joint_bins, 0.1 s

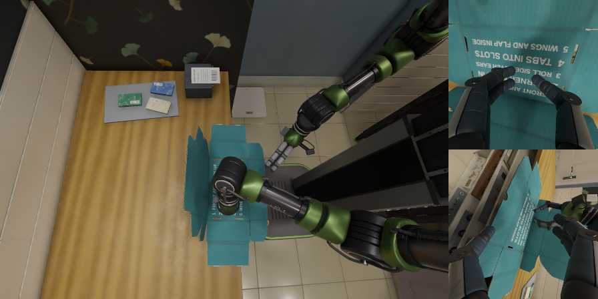R joints -30 -43 117 8 -52 -20, 273 -55 939, 61 65 -46, 31 34 89, 97, tips 0 -57 146, 12 57 147, -12 57 147. L joints -28 5 87 -24 -105 -73, 432 43 906, -10 -23 -97, 9 97 -24, 26, tips 0 23 146, 12 -21 147, -12 -21 147. Torso joints 792. Base. Camera 505 143 1675, -8 -33 -94, -100 6 7

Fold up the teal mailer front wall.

128 127 128 128 130 128 188 128 131 129 128 126 128 128 126 128 128 130 123 129 129 131 54 128 128 128 128 128 128 128 128 128 128 128 128 128
